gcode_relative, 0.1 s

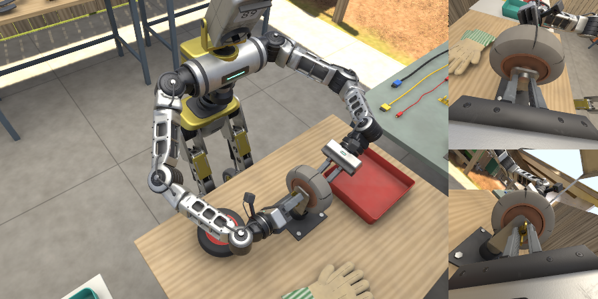R 548 -108 149, -3 100 0, 49 1 87, 17. L 545 -9 149, 2 -82 -57, -100 -3 0, 23. Base. Camera 777 -563 918, -50 40 -77, 59 81 3

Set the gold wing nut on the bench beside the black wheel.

T1 G91 G1 X-0.3 Y-1.7 Z-0.1 A0.0 B0.0 C0.0 S0.2
T2 G91 G1 X0.0 Y0.0 Z0.0 A0.0 B0.0 C0.0 S0.0
